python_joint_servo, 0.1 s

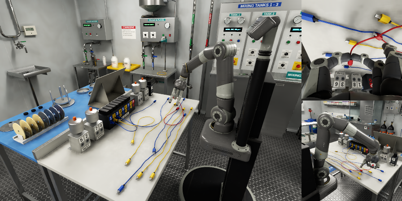R joints 29 4 -11 119 7 59 -173, 463 -230 64, 29 12 -95, -25 97 5, 0, tips 0 -14 158, 30 96 176, 0 8 160, -30 96 175. Torso joints 600. Base. Camera 48 1048 668, 41 -81 -42, -90 -45 -2
arm.servo_j([0.498, 0.072, -0.196, 2.079, 0.115, 1.028, -3.020])
arm.gripper.move(0.000)
arm.move_thumb(0.000, -0.014, 0.158)
arm.move_index(0.030, 0.096, 0.176)
arm.move_middle(0.000, 0.008, 0.160)
arm.move_ring(-0.030, 0.096, 0.175)
torso.move(0.600)
base.move(0.000, 0.000, 0.000)

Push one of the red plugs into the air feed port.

arm.servo_j([0.574, 0.116, -0.158, 2.027, 0.110, 1.024, -3.004])
arm.move_thumb(0.000, -0.011, 0.156)
arm.move_index(0.030, 0.099, 0.174)
arm.move_middle(0.000, 0.003, 0.158)
arm.move_ring(-0.030, 0.099, 0.174)
base.move(0.000, 0.000, -0.001)
